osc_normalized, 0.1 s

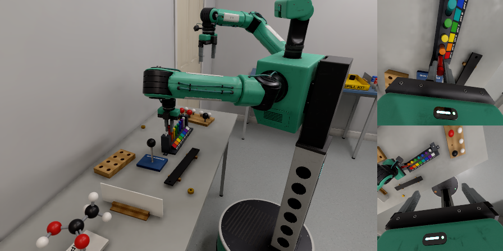R 487 8 475, 0 0 -100, 0 -100 0, 110. L 540 270 125, 0 -1 -100, -95 -31 0, 16. Base. Camera -215 1117 722, 53 -72 -45, -80 -60 2

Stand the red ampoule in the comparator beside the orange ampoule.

[0.000, 0.000, 0.000, 0.000, 0.000, 0.000, -1.00, 0.002, 0.001, -0.032, 0.000, 0.000, 0.000, 0.78, 0.000, 0.000, 0.000]
